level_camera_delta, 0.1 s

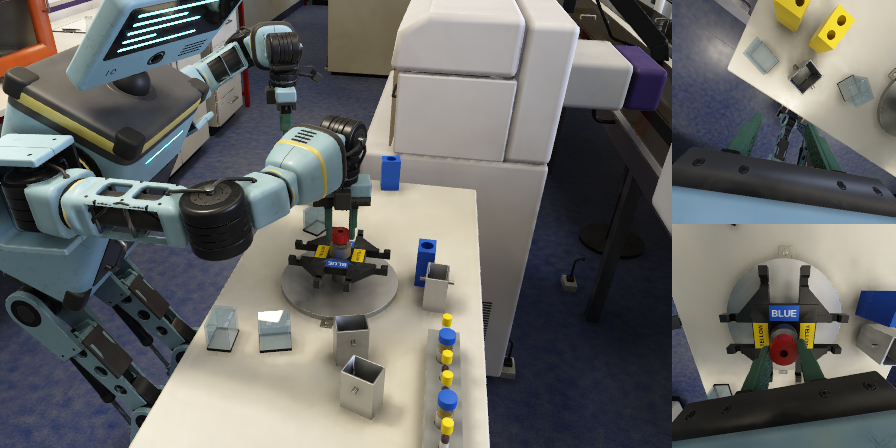R 17 598 955, 0 100 0, 100 0 6, 34. L -122 533 1337, 0 100 0, 18 0 -98, 59. Base. Camera 727, 1 52 86, 100 -1 0

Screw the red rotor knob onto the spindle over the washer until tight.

R500499502500553500490 L500499500500500500500 B500500500
